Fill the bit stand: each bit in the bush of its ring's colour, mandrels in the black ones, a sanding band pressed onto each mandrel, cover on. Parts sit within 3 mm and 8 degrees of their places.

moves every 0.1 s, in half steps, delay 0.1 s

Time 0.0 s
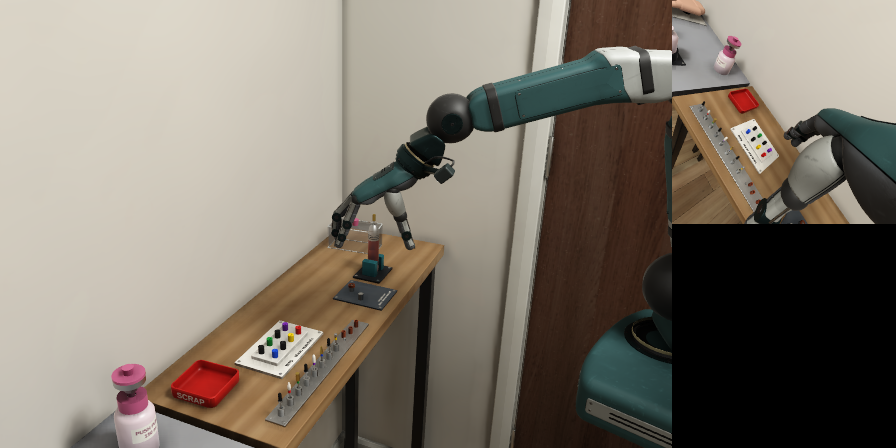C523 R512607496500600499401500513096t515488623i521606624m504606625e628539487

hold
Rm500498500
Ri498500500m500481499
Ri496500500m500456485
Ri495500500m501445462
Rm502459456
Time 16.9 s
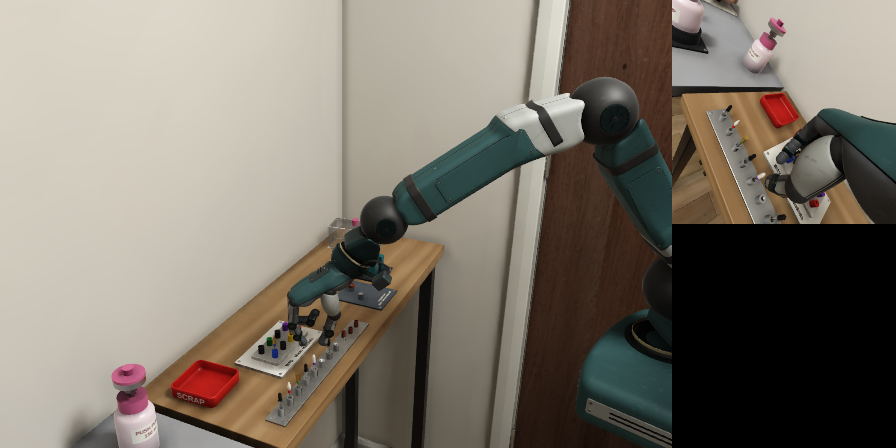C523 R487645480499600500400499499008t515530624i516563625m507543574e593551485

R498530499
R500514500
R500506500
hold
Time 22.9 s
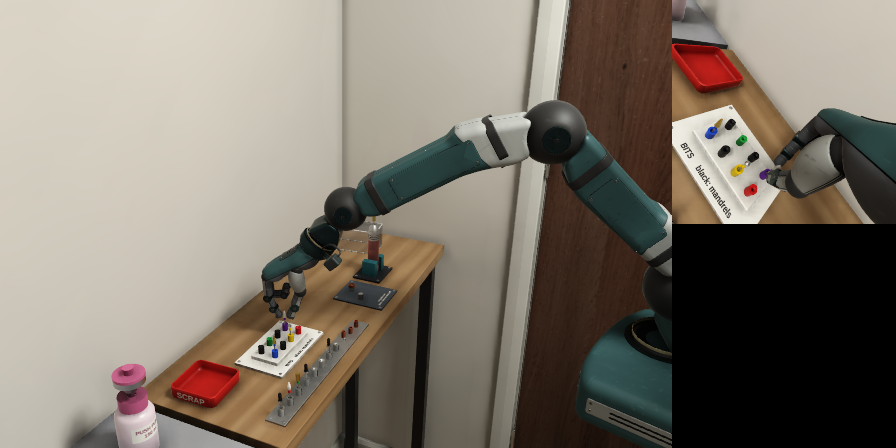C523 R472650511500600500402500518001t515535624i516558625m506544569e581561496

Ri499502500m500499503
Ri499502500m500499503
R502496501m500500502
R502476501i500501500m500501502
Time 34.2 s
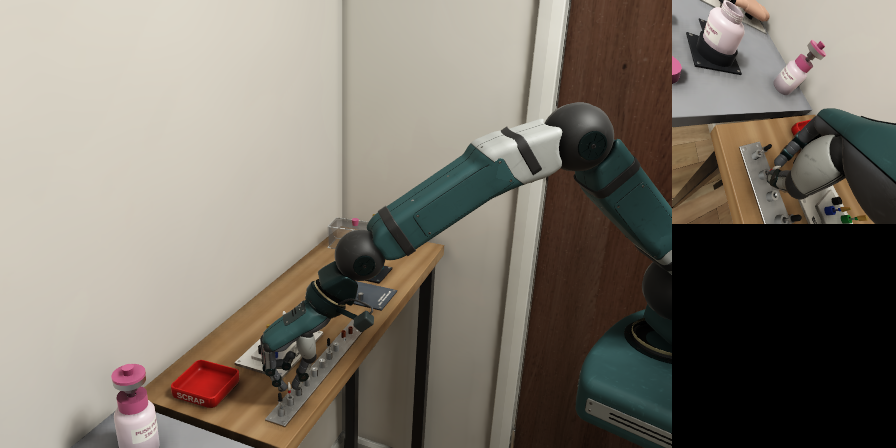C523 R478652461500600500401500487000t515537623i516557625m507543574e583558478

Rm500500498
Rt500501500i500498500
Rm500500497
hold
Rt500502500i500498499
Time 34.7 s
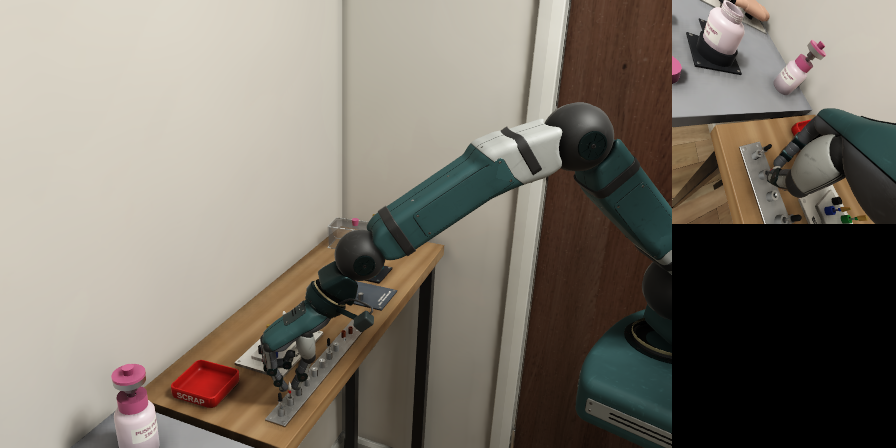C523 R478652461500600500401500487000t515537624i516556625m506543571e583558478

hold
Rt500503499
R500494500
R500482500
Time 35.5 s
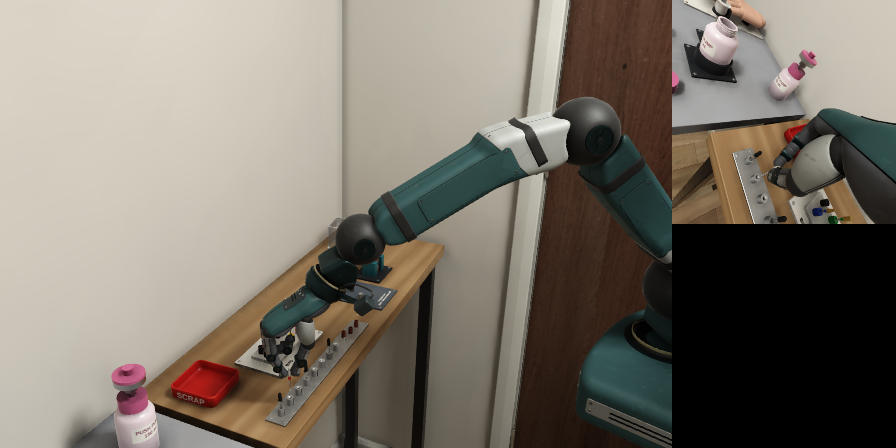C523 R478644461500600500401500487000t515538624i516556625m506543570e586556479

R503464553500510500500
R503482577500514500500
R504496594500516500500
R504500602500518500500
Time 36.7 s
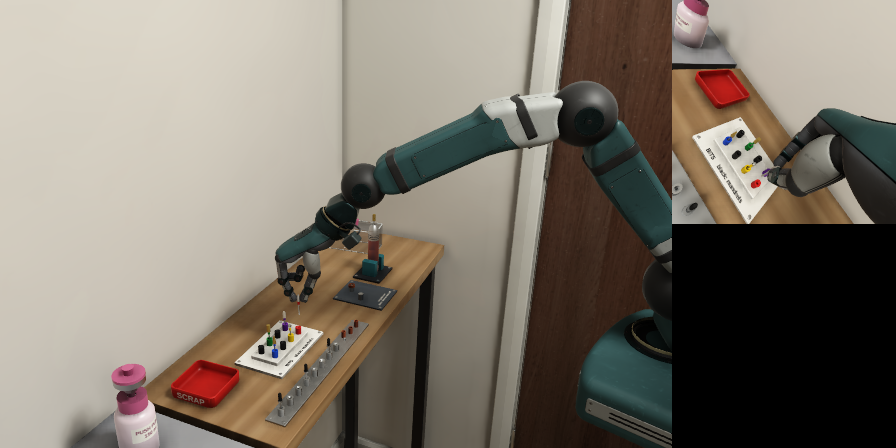C523 R479638506500600500401500516000t515538624i516556625m506543570e590553493

R501538506
R499532502
R500520500
R500510500
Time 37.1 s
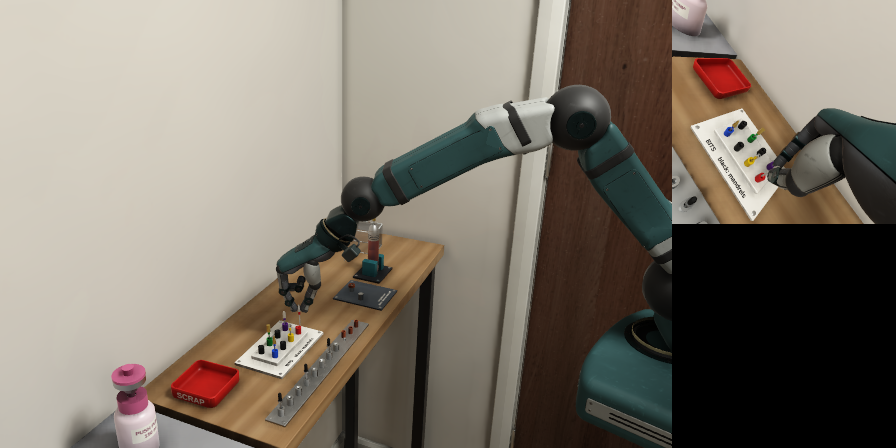C523 R479645507500600500401500516000t515538624i516556625m506543570e588555494

hold
hold
hold
R496500507
R492500512
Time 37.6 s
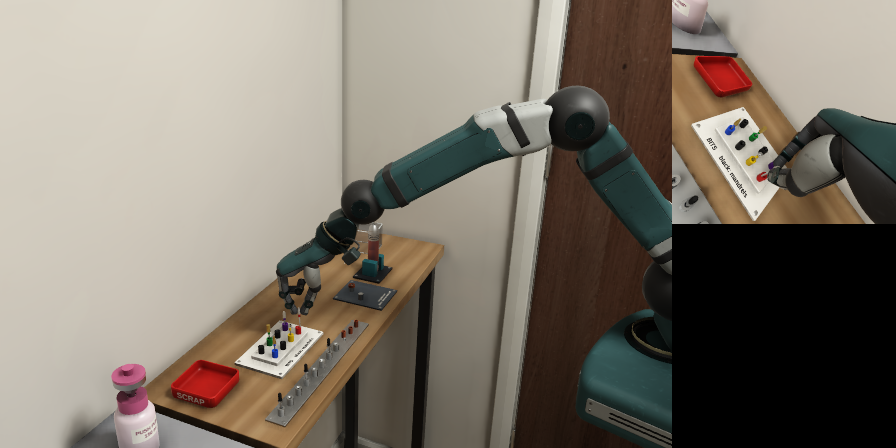C523 R479645507500600500401500516000t515538624i516556625m506543570e587555494

R496506509500502500500
R501508503
R500510500500500500500
R500512500
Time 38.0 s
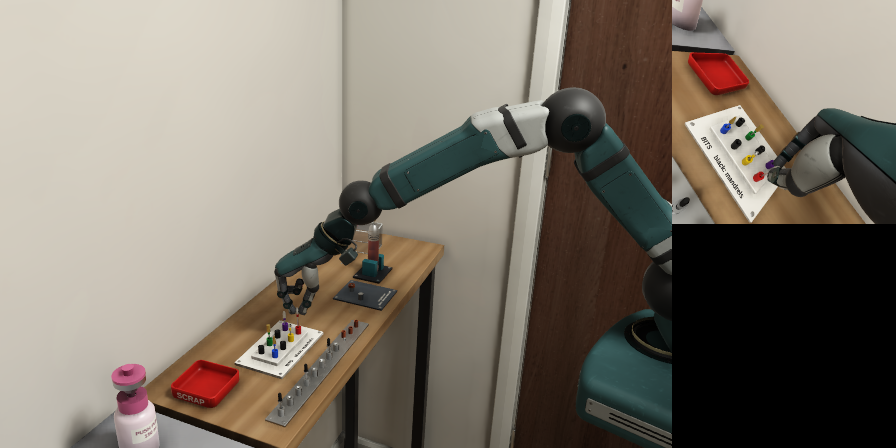C523 R478646509500600500401500517000t515538624i516556625m506543570e586556494

R501512498
R504510498t500501500
R503508499i500499500
R500506500t500499500i500501500
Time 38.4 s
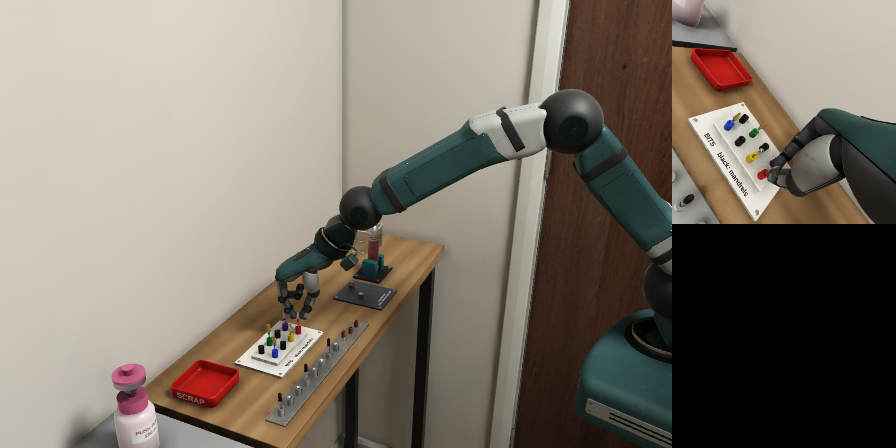C523 R479649509500600500401500517000t515538624i516556625m506543570e586557494

Rt500497500i500503500
R500500500t500496500i499504500
hold
Rt500498500i499503500m500500502
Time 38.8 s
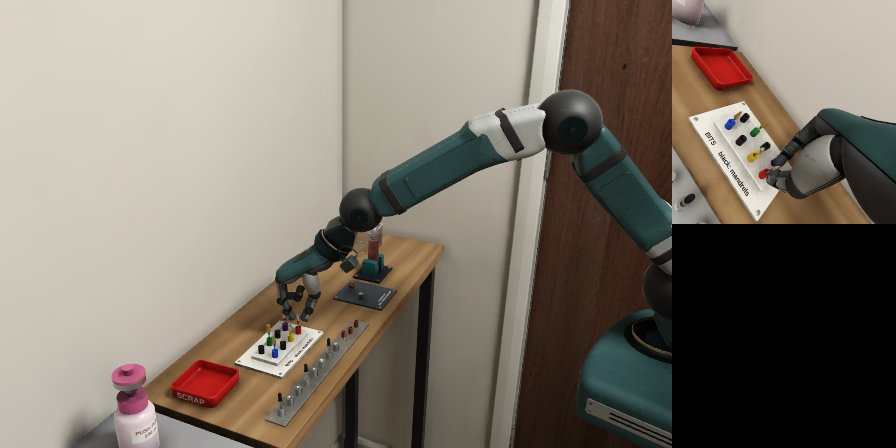C523 R479649509500600500401500517001t515535624i516559625m506543570e585557494

R500496500t500498500
R500476500i500502500m500500502
R501458498m500500502
R511466488500498500500
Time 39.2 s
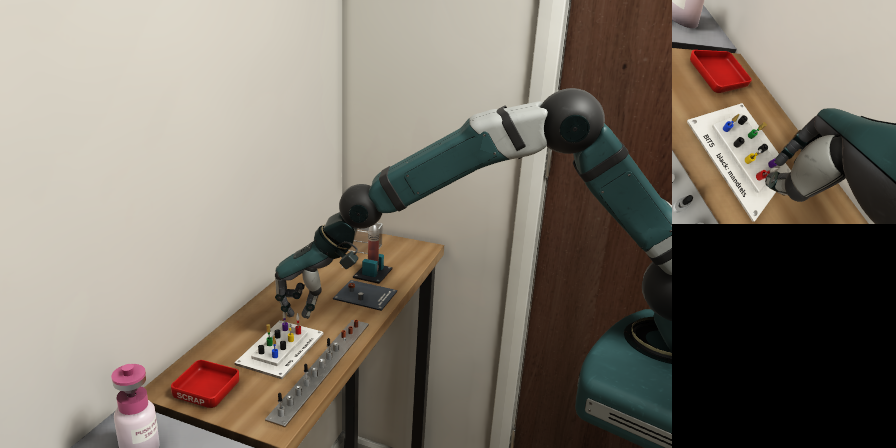C523 R479646509500600500401500517005t515532624i516561625m506543572e586556494

R521488476500496500500t500498500i499502500
R535500459500494500500m500500501
R547500445500492500500
R549500442500490500500i500501500
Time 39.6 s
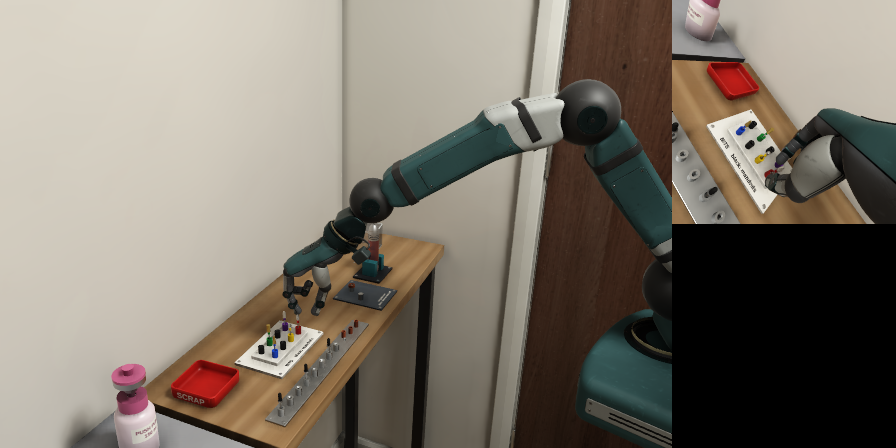C523 R484644502500600500401500513007t515531624i515562625m506543574e591553492

R542500449500490500500
R530500463
R520504475498496499500
R510524485
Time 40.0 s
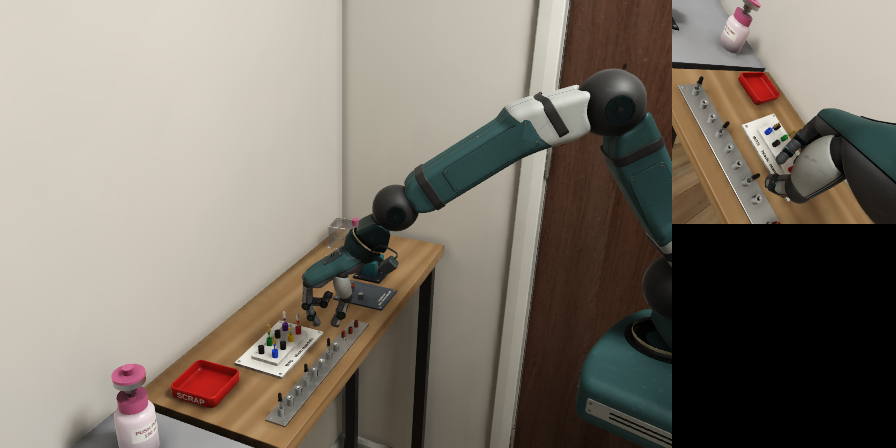C523 R492643493499600500400499508007t515531624i515563625m506543574e598548489

R502542494
R499544497
R500532500
R500516500
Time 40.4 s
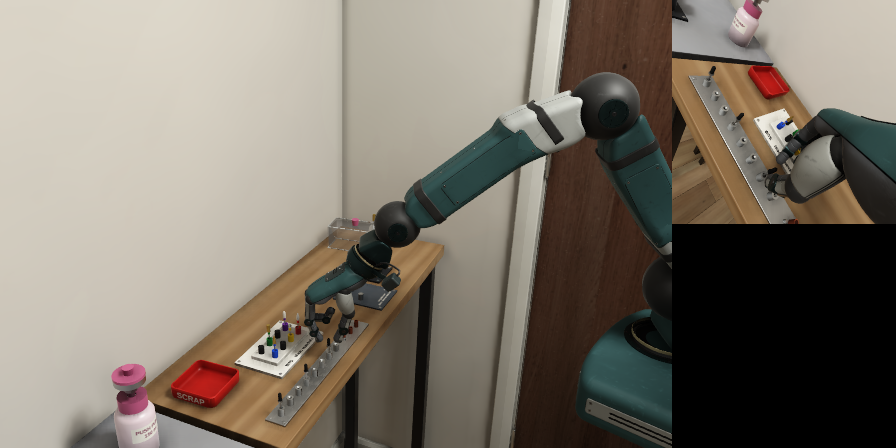C523 R493651492500600500400500507007t515531624i515563625m506543574e596550489

hold
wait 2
R503500499t500501500i500499500
Rt500503500i500498500m500500498
R503498499t500504500i500496500m499500500
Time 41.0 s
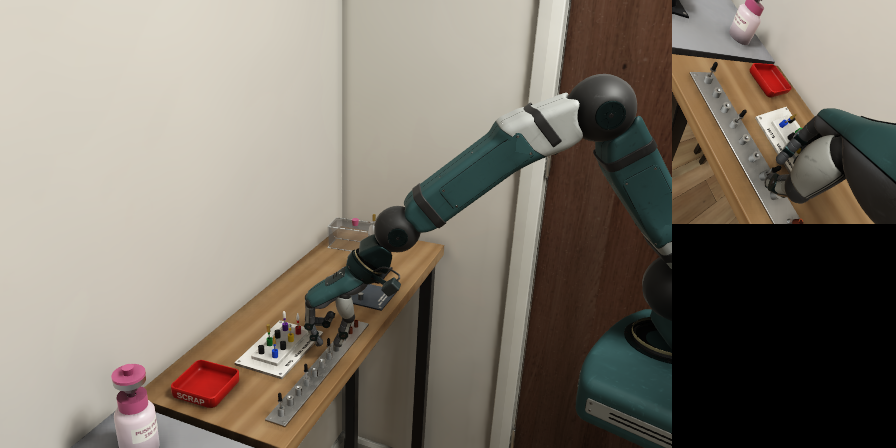C523 R493652492500600500400500507007t515531624i515563625m506543574e595550489

Ri500496500
Rt500503500i500496500m500500501
Rt500503500i500496500
Rt500499500i500499500
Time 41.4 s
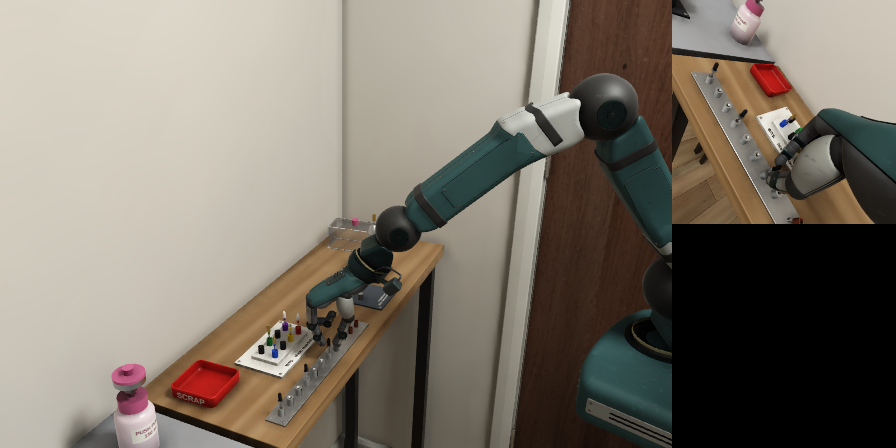C523 R493652492500600500400500507001t515535624i516558625m506543574e595550489

Rt500502499i500497499m500500498
Rt500502500i500499500m499500500
Ri500497500m500500499
Rm500500498
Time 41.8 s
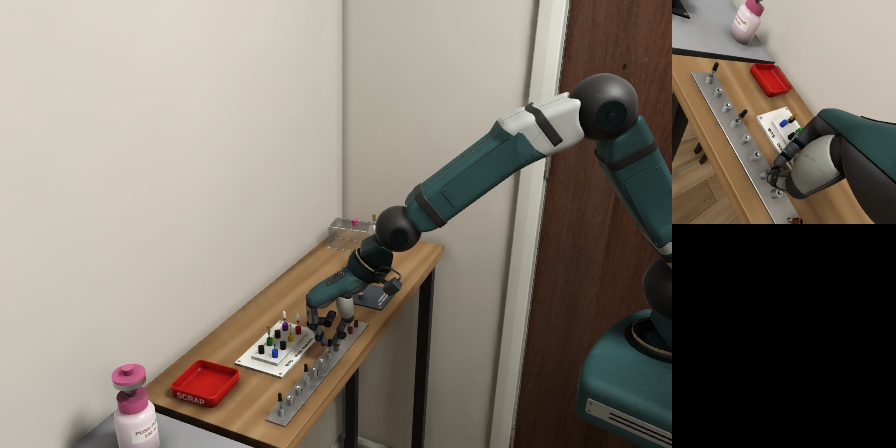C523 R493652492500600500400500507000t515536624i516556625m506544573e595550489

Rt500502499m501500497
Rt500503499i500497499m500500497
hold
hold
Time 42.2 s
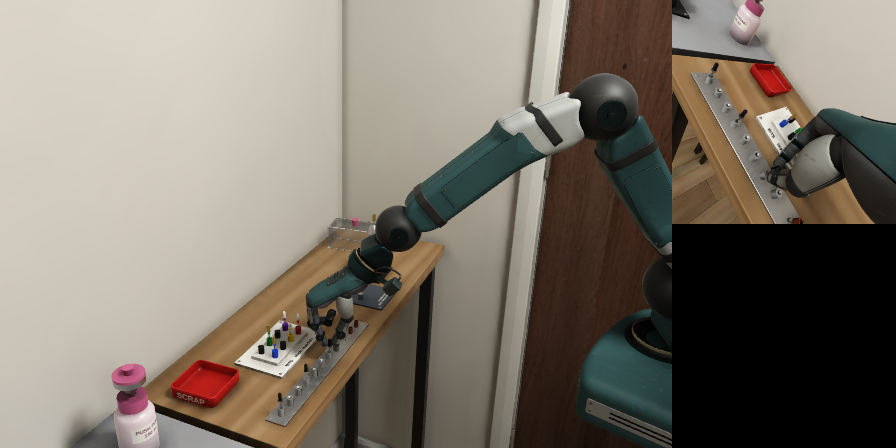C523 R493652492500600500400500507000t515537624i516555626m506544571e595550489

Rm500500499
hold
R500498500
R500488500
R500474500
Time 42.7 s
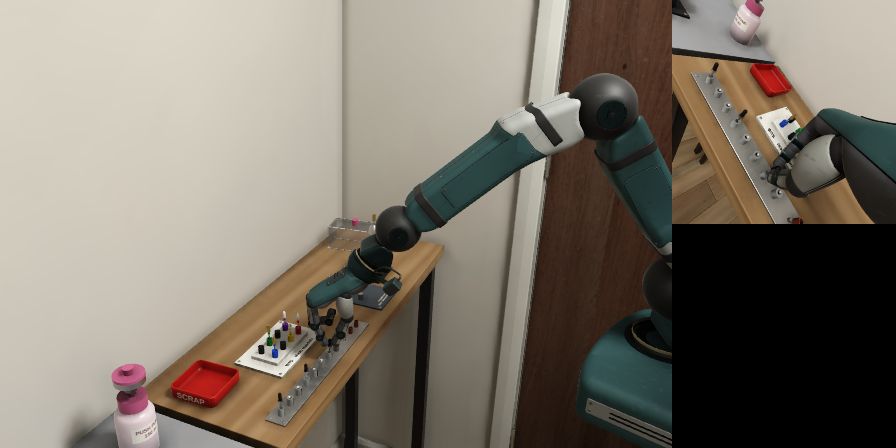C523 R493652492500600500400500507000t515537624i516554625m506544569e595550489

R502456501
R497444501
R481446504
R458454508
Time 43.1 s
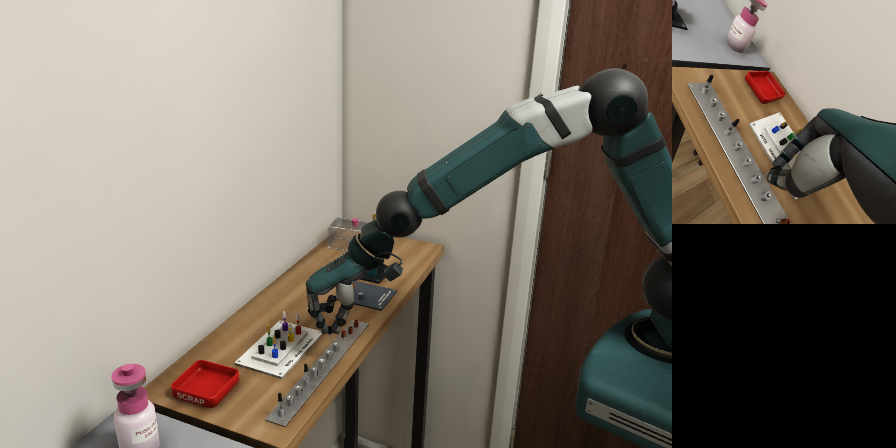C523 R493644492500600500400500507000t515537624i516554625m506544569e599548488

R429476512
R411490514500500500500
R423500513
R453504509
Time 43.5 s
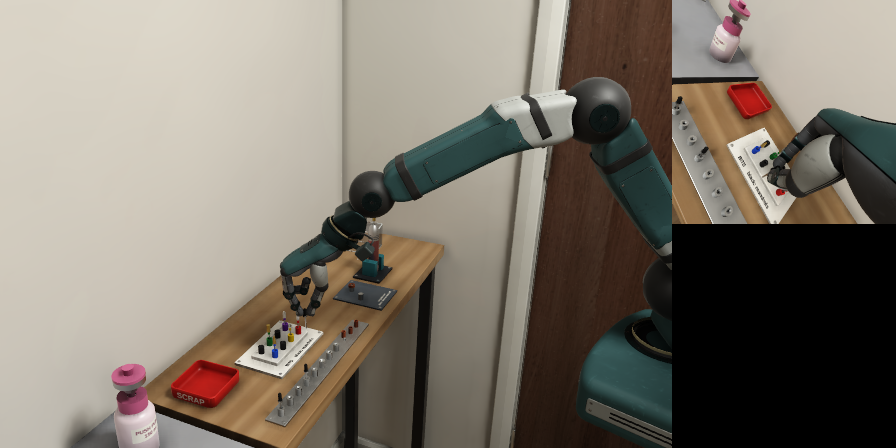C523 R480638494500600500400500508000t515537624i516554625m506544569e591553489

R481518504
R493536500
R500538500
R502526501
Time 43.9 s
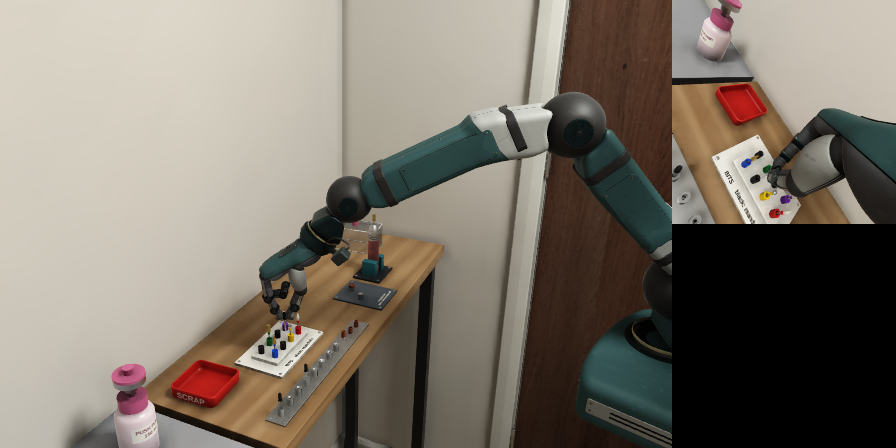C523 R473642495500600500400500508000t515537624i516554625m506544569e584557490

R502514501
hold
hold
hold
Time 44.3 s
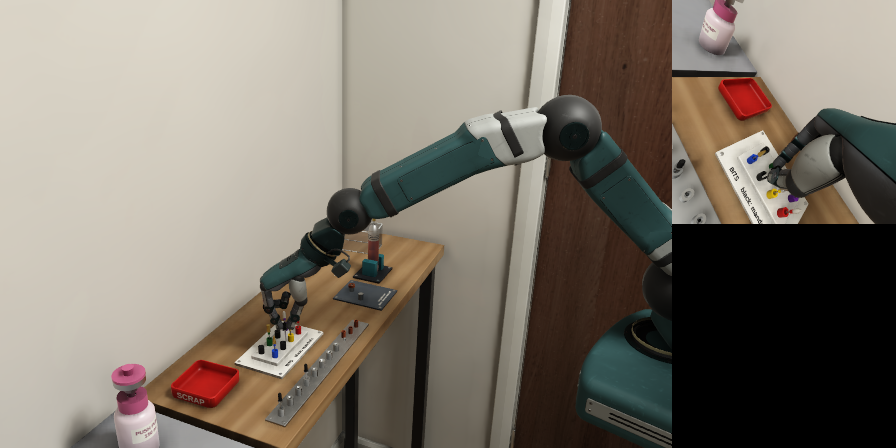C523 R473645495500600500400500508000t515537624i516554625m506544569e583558490

R495500504500502500500
R488502507
R489506505
R496508502
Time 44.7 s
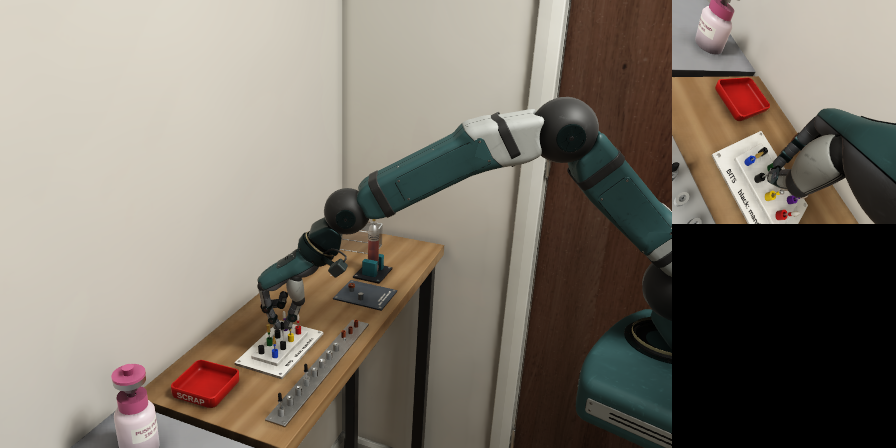C523 R472646496500600500400500508000t515537624i516554625m506544569e583559490

R502510501t501503499
R502512501
R502512501
R503510499t501502500
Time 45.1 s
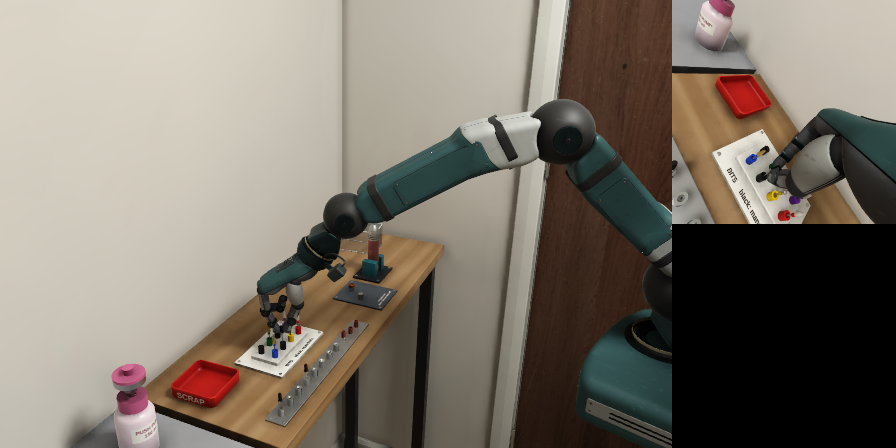C523 R472648496500600500400500508000t515537624i516555625m506544569e582560490

R503508499t500501500i500499500
R500506500t500499500i500501500
Rt500497500i500503500
Rt500495500i500505500
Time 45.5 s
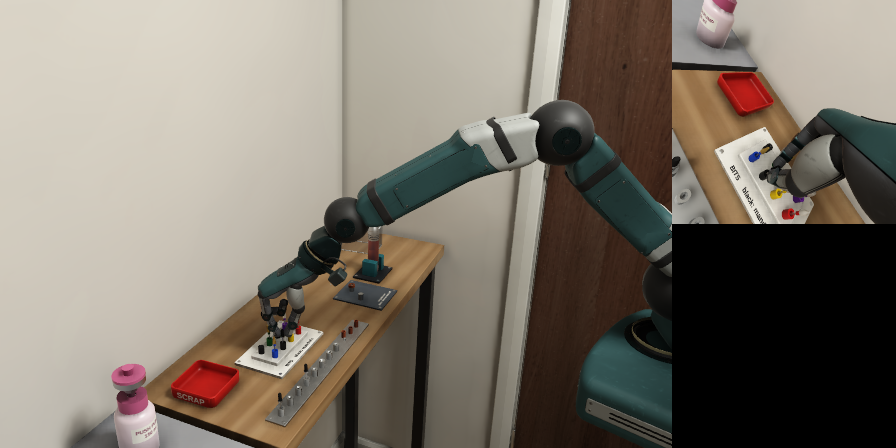C523 R472650496500600500400500508000t515536624i516555626m506544569e581560490

Ri499504500
Rt500498500i499504500m500500502
R500496500i499503500
R500476500m500499503
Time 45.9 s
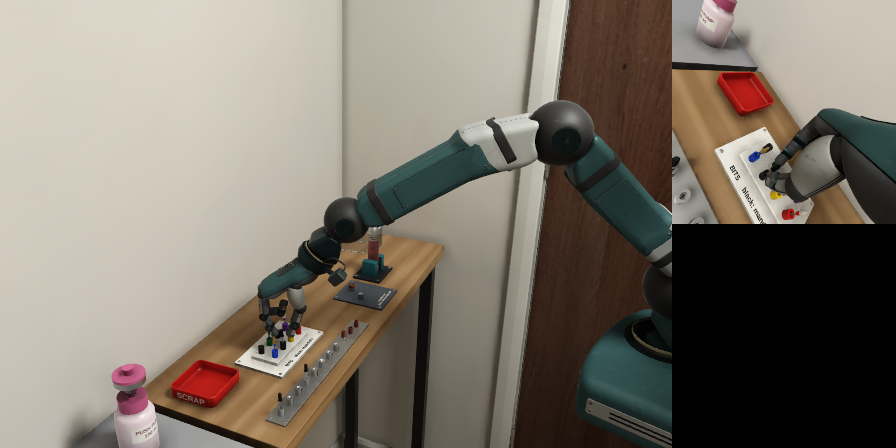C523 R472650496500600500400500508004t515532624i516560625m506544570e581560490

R502456497m500500502
R508464484500498500500m500500502
R518486466500494500500t500498500i500502500m500500502
R529500443500490500500
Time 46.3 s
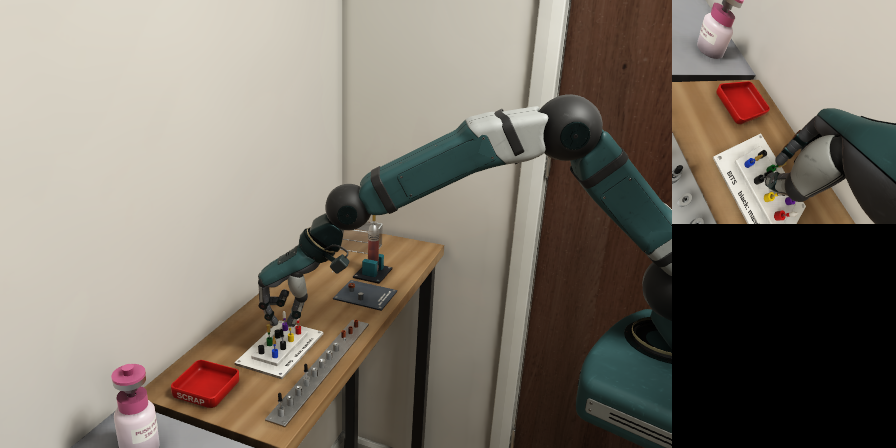C523 R473643494500600500400500507005t515532624i515562625m506543573e584558490

R537500424500486500500
R538500422500486500500
R533500430500488500500
R526500448498492499500
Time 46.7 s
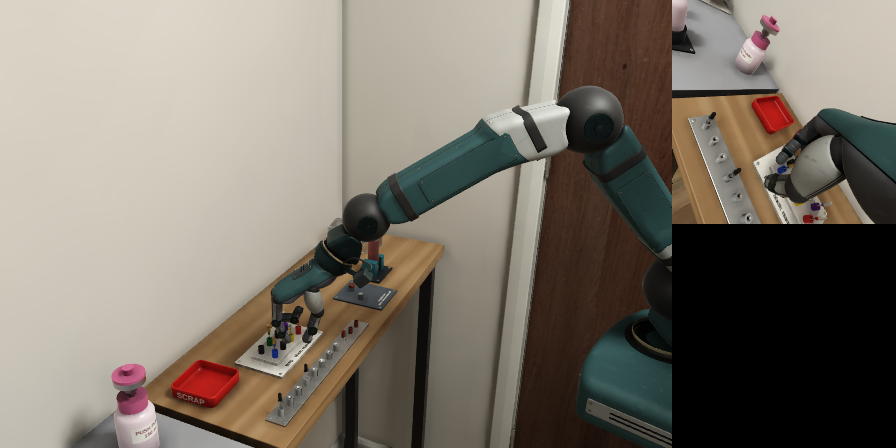C523 R481644479499600500400499498008t515530624i516563625m506543574e589554485

R518502464498494499500
R508522481
R503542492
R501544498
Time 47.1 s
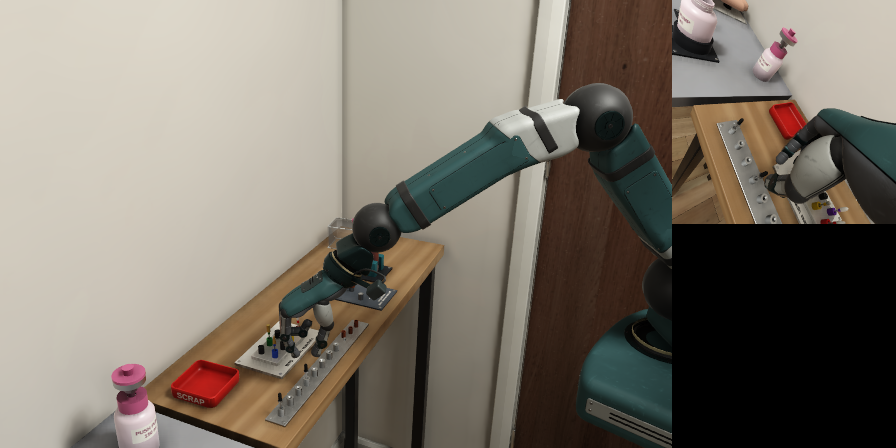C523 R484646473500600500400500495008t515530624i516563625m506543574e591552483

R500532500
R500516500
hold
hold
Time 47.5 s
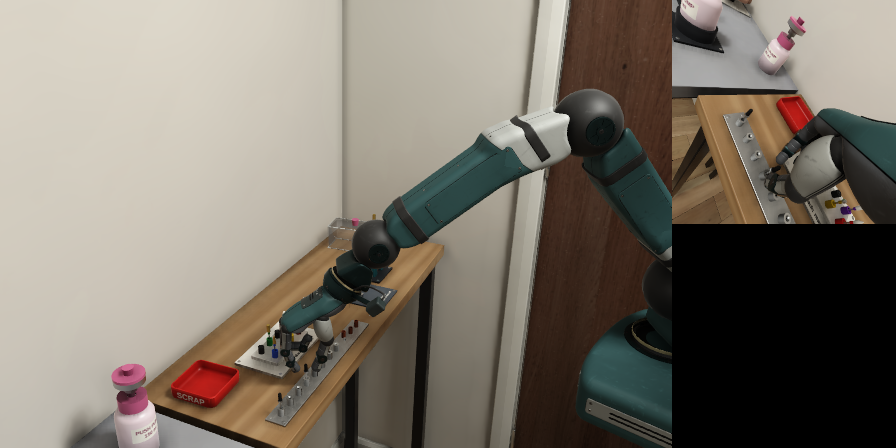C523 R484652473500600500400500495008t515530624i516563625m506543574e588554483

hold
Rt500502500i500497500m500500499
R503500499t500503499i500497499m500500497
Rt500504500i500495500m500501500
Ri500496500m500500501
Rt500502501
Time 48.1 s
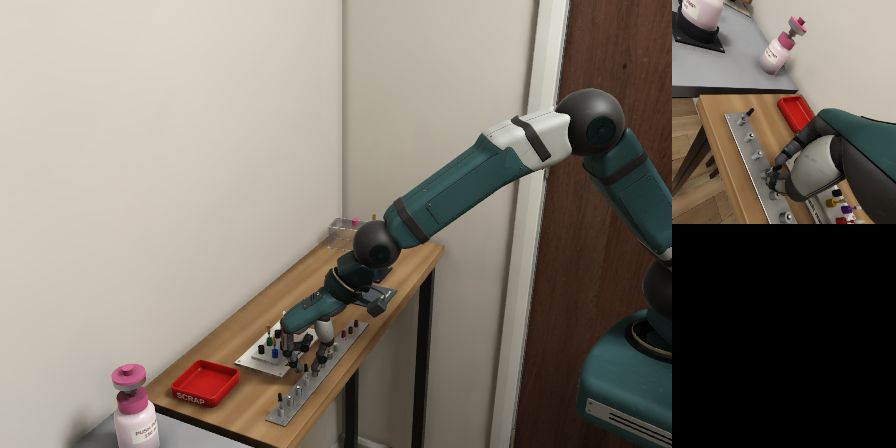C523 R484652473500600500400500495003t515533624i516559625m506544573e588554483

Rt500503500i500498500
Rt500500499
Rt500503499i500496499m500500498
Rt500502500i500499500m499500500
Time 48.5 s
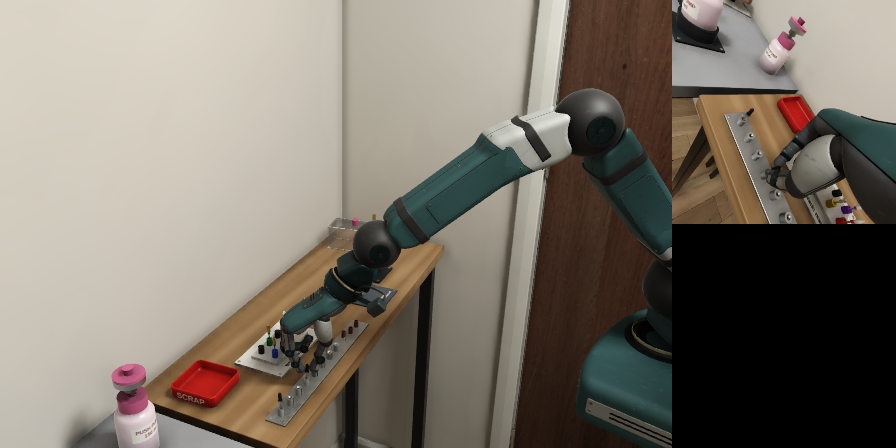C523 R484652473500600500400500495000t515535624i516556625m506543574e588554483

Rt500502500i500498499m500500499
Rm500500498
Ri500497499
Rt500502500m500500497
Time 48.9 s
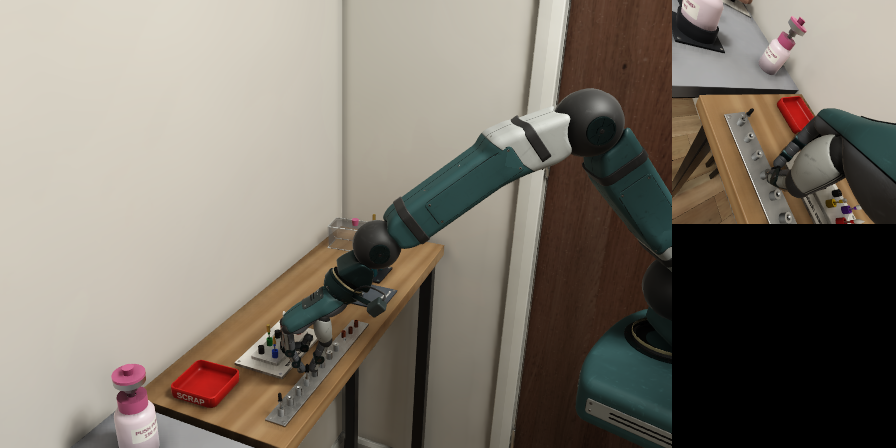C523 R484652473500600500400500495000t515537624i516555625m506544572e588554483

hold
Rm500500498
hold
Rt500503499
R500498500
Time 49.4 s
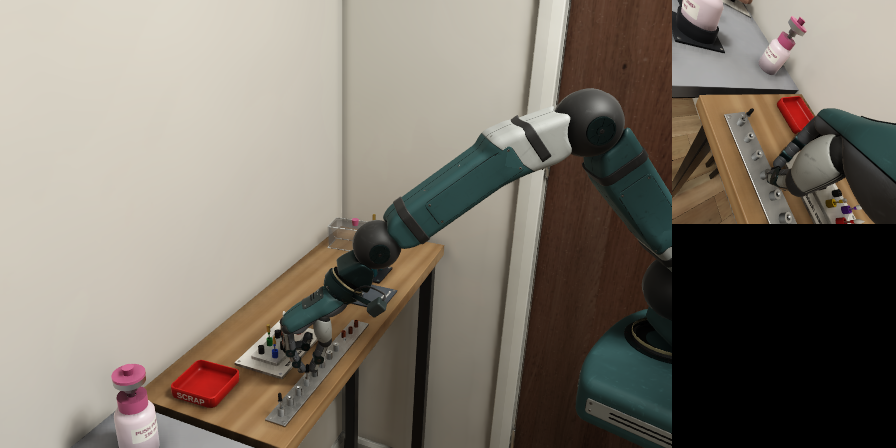C523 R484652473500600500400500495000t515537624i516555625m506544569e588554483

R500488500
R500474500
R502456501
R498444503
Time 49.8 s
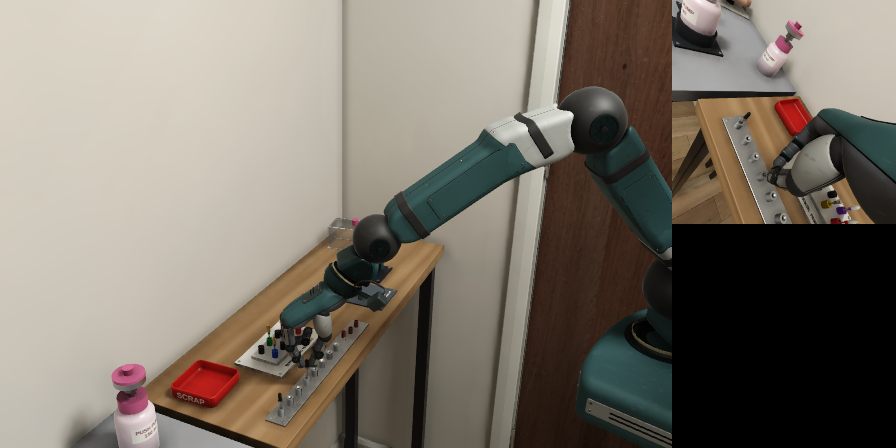C523 R484649473500600500400500495000t515537624i516555625m506544569e589554483

R487446513501502498500
R471454529500504500500
R450474548500508500500
R435490564500512500500
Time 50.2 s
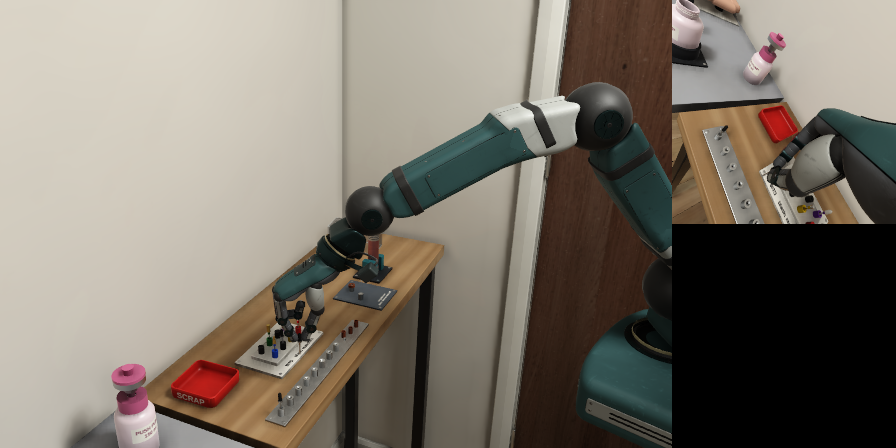C523 R480638477500600500400500497000t515537624i516555625m506544569e591552484

R432502565500512500500
R442502557500510500500
R458498544
R471502531502504501500
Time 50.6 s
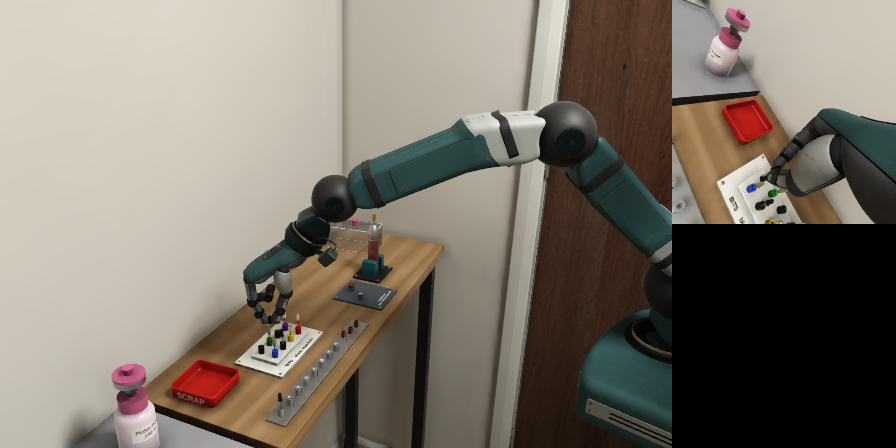C523 R467638489501600500400501504000t515537624i516555625m506544569e581560488

R487520515
R497536505
R499536502
R502528501
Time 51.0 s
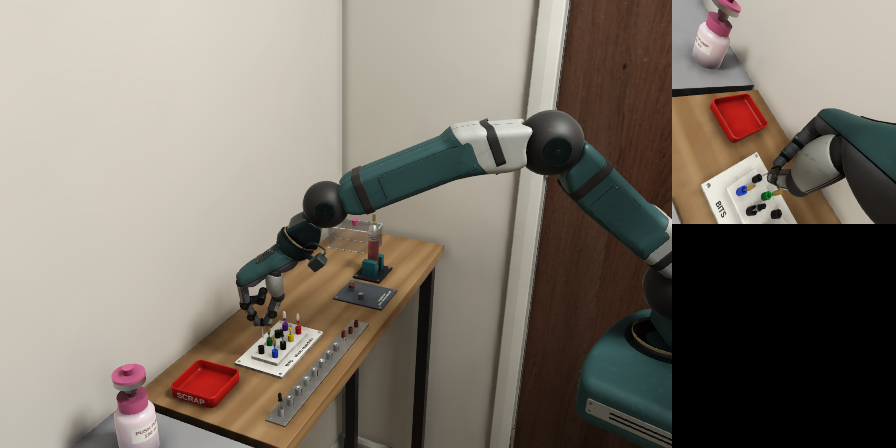C523 R464643492500600500400500505000t515537624i516555625m506544569e577563489

R502514501
hold
hold
R495502504
R491504506500502500500
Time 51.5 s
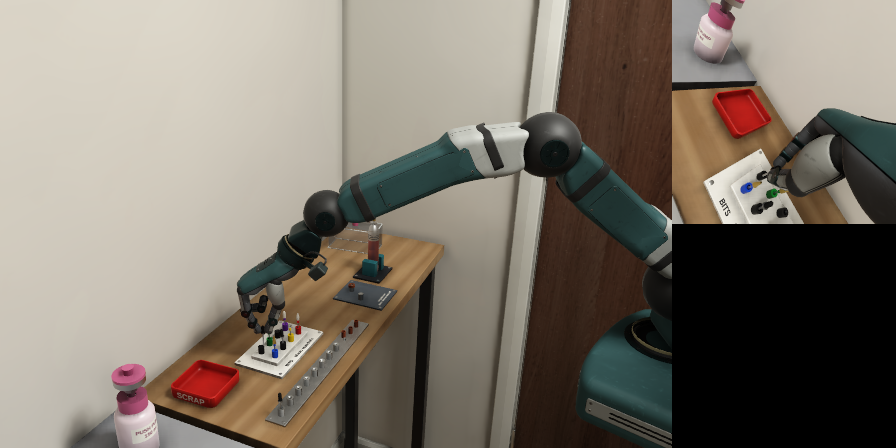C523 R464645492500600500400500505000t515537624i516555625m506544569e577564489

R492506504
R496508502
R500510500
R502512501
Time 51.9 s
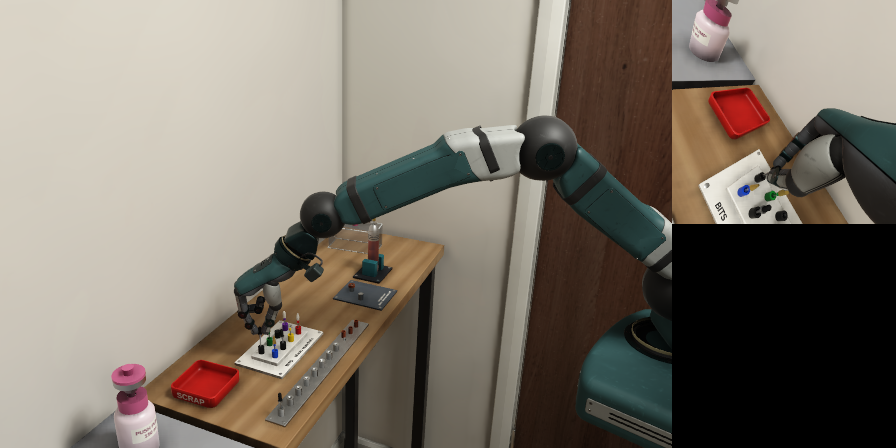C523 R463647492500600500400500506000t515537624i516555625m506544569e575566489

R502512501
R500510500i500498500
R500508500t500501500i500499500
Rt500499500i500501500
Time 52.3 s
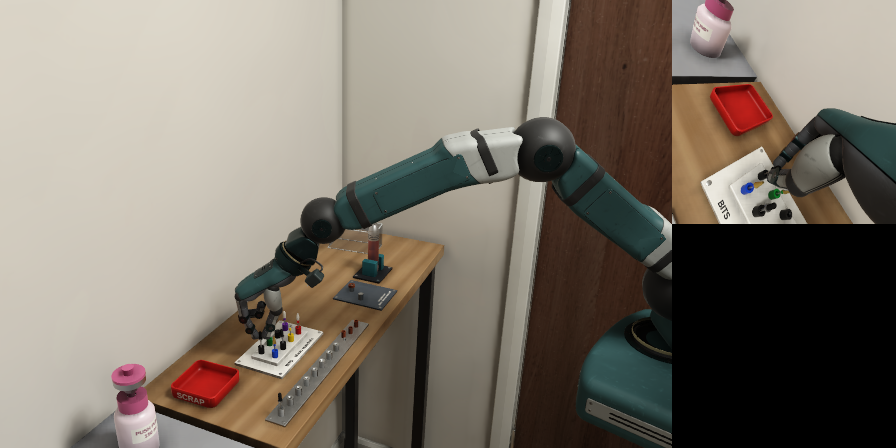C523 R463649493500600500400500506000t515537624i516555625m506544569e575566490

R500502500t500496500i500503499
Rt500496500i499504500
hold
Ri499504500m500500502
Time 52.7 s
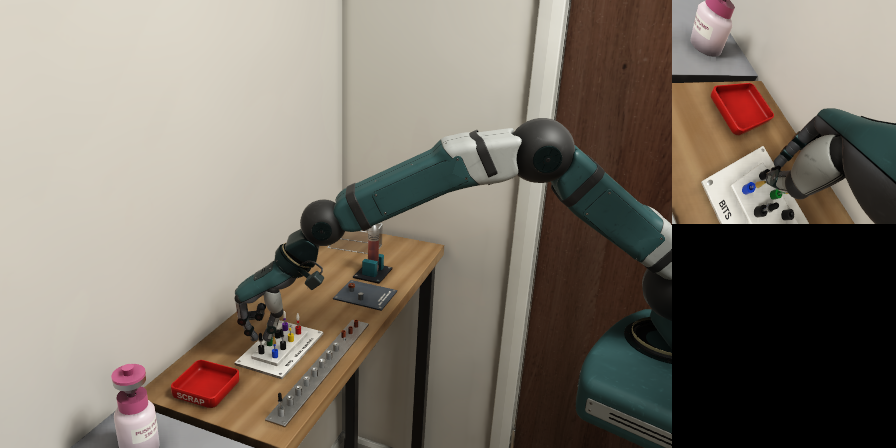C523 R463650493500600500400500506001t515534624i516557625m506544569e574567489

R502496501t500499500
R500476500m500500502
R502456497m500500502
R506462480500496500500m500500502
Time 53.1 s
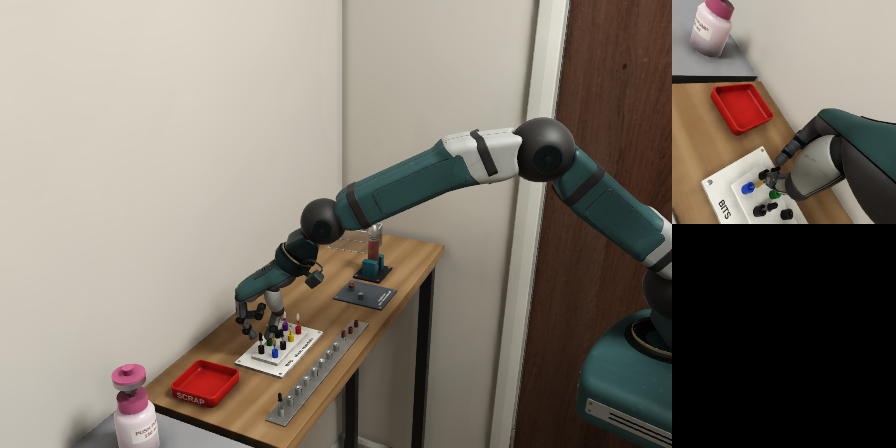C523 R463648493500600500400500506004t515533624i516560625m506544571e575566489

R513486460500494500500t500498500i500503500m500500502
R520500431500488500500
R527500407500484500500
R530500395500482500500
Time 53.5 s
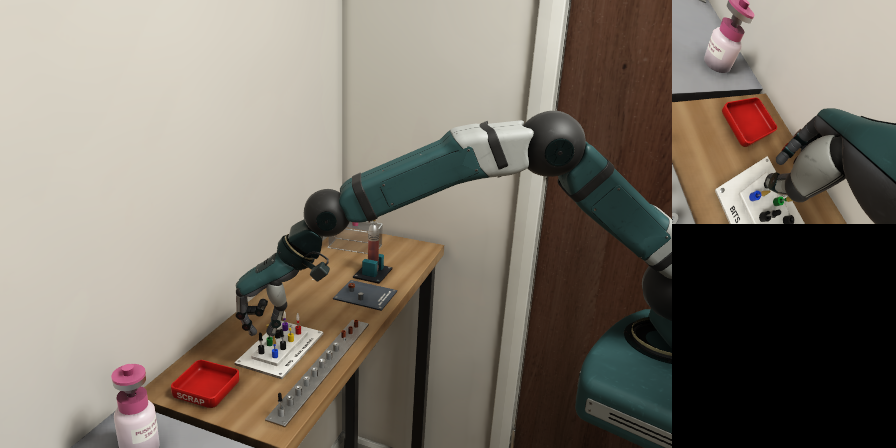C523 R465644485500600500400500501007t515531624i516563625m506544574e578563487

R530500395500482500500
R529500404500484500500
R526498416500486500500
R519500436498490499500
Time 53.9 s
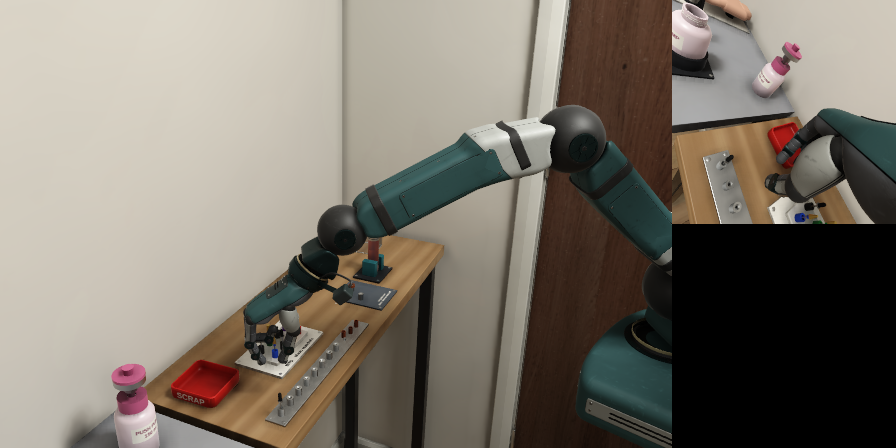C523 R472643464500600501401500489008t515531624i516563625m506544574e582559480

R513504456498494499500
R506522477
R501542491
R499544497
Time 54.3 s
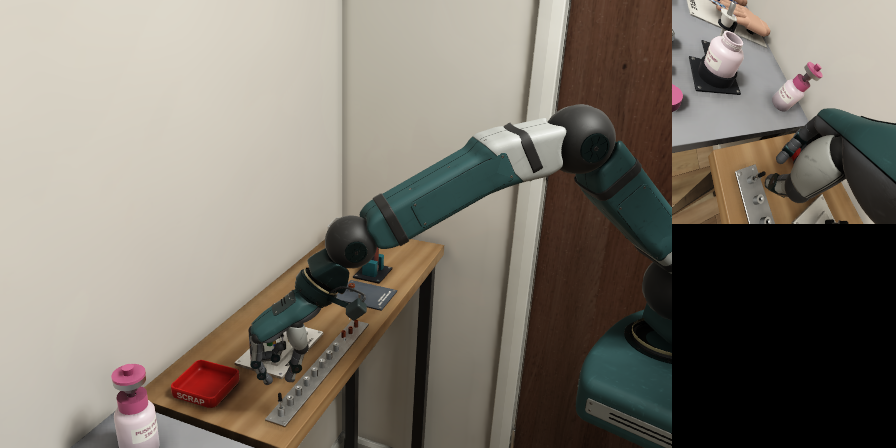C523 R475645455500600500401500484008t515531624i516563625m506544574e583559476

R501532498
R500516500
hold
hold
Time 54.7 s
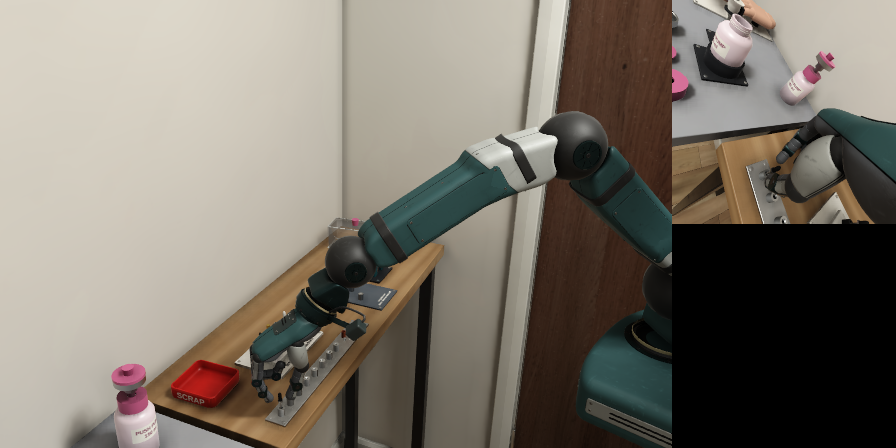C523 R474652454500600500401500484008t515531624i516563625m506544574e581561476

R502498501
Rt501502500i500498500
Rt501503500i500499500m500500499
R503498499t500504500i500498500m500500501
Rt500504500i500497500m500500501
Rt500504500
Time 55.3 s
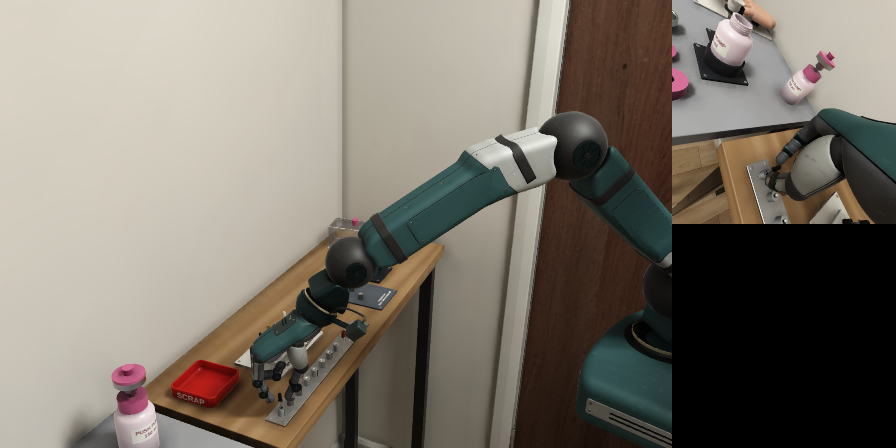C523 R475652454500600500401500484005t515533624i516562625m506544574e581561476

Rt500503500i500497500
Ri500497500
hold
Rt500501500i500501500
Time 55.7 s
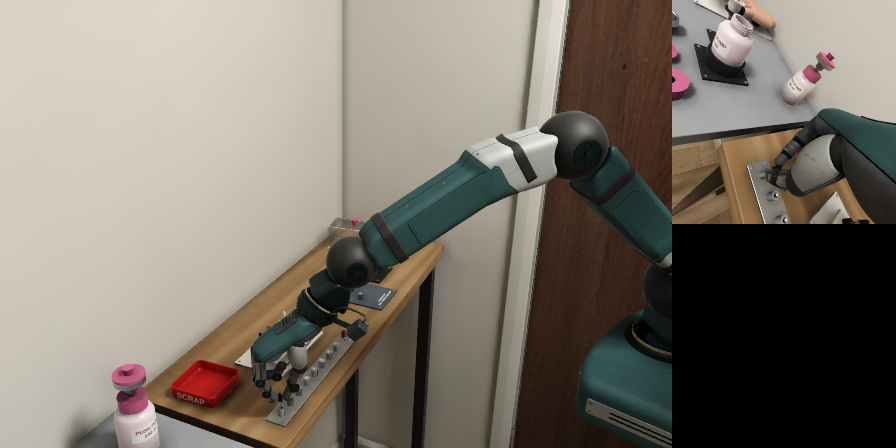C523 R475652454500600500401500484000t515537624i516559625m506544575e581561476

Rt500503499i500499499m500500498
Rt500501500i500499500m500500499
Rt500502499i500498500m500500498
Rm500500497
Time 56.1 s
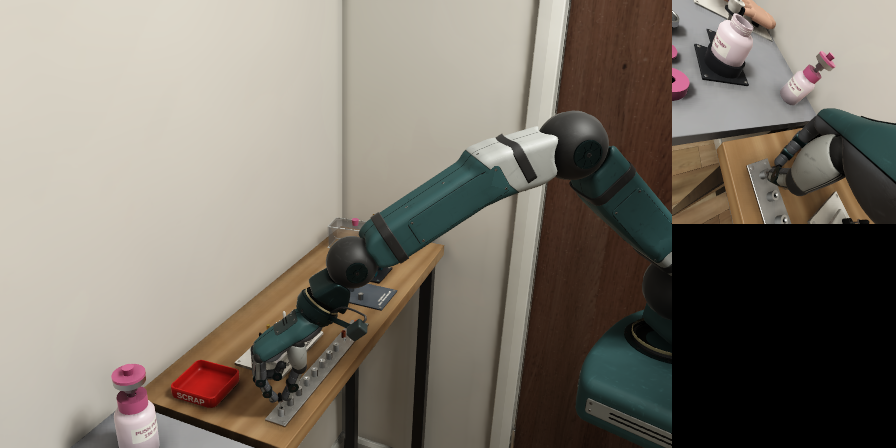C523 R475652454500600500401500484000t516538624i516558625m506544573e581561476

hold
Rt500501500m500500497
hold
hold
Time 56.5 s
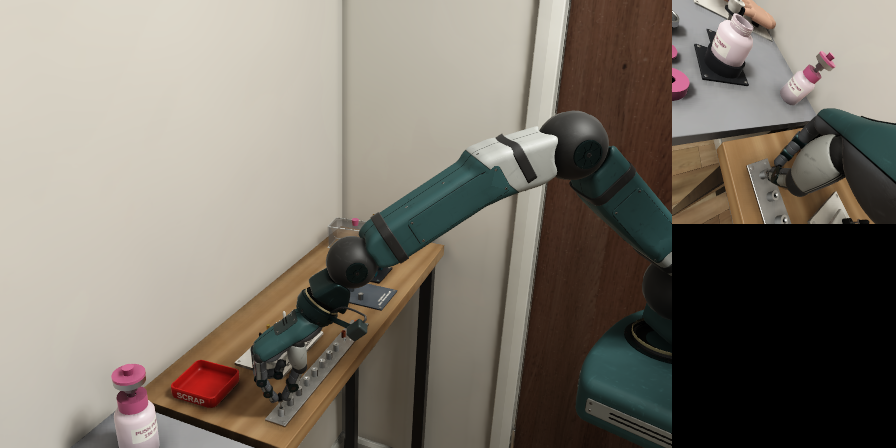C523 R475652454500600500401500484000t516539624i516557625m506544570e581561476

hold
R500498500
R500488500
R500474500
R502456501i500498500
